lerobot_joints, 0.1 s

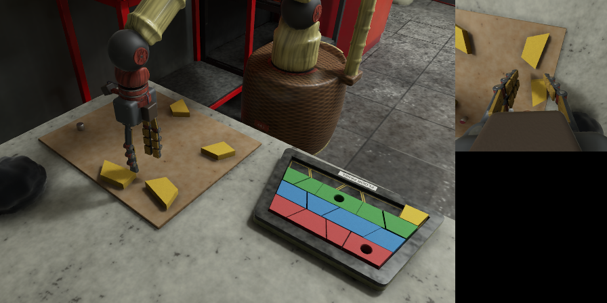R joints 0 30 23 71 0 54 -102, 722 3 98, 2 1 -100, 98 20 2, 60. Torso joints 103. Base. Camera 1138 609 709, -60 -49 -64, -65 76 2
{"j1.pos": 0.0, "j2.pos": 30.2, "j3.pos": 23.4, "j4.pos": 71.3, "j5.pos": 0.5, "j6.pos": 53.7, "j7.pos": -102.0, "grip.pos": 45, "t1.pos": 103.4, "forward.pos": 0.0, "left.pos": 0.0, "turn_left.pos": 0.0}

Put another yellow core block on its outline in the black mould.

{"j1.pos": 3.4, "j2.pos": 35.0, "j3.pos": 21.8, "j4.pos": 66.5, "j5.pos": 0.1, "j6.pos": 55.2, "j7.pos": -105.6, "grip.pos": 45, "t1.pos": 103.4, "forward.pos": 0.0, "left.pos": 0.0, "turn_left.pos": 0.0}
